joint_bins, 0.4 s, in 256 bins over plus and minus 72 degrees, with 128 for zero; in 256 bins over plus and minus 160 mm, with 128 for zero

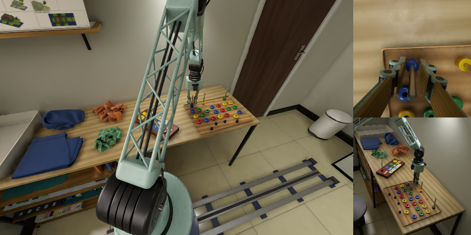R joints 125 47 97 0 36 -25, -442 -671 35, 0 0 -100, -98 18 0, 27. Torso joints 54. Base. Head -108 44. Camera -45 132 727, -22 -69 -69, -95 31 0

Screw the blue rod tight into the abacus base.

128 125 129 128 130 123 0 128 128 128 128 128 128
